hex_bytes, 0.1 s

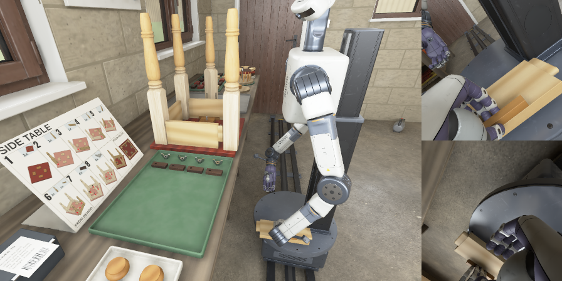R 302 879 1046, -24 0 -97, -7 100 2, 40, tips 15 19 124, 21 74 125, 4 74 125, -12 75 121, -28 77 109. L 340 965 760, 16 97 18, -33 22 -92, 10, tips 17 -36 124, 21 -61 126, 4 -60 125, -13 -58 122, -27 -57 109. Base. Camera 1284, -2 47 88, 100 3 0

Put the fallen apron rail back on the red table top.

80080080080080080094C8008008008008008008008008008008008008008008007BD7B67AD8237F2808FFF800800800800800800800800800800800800800800800800800800
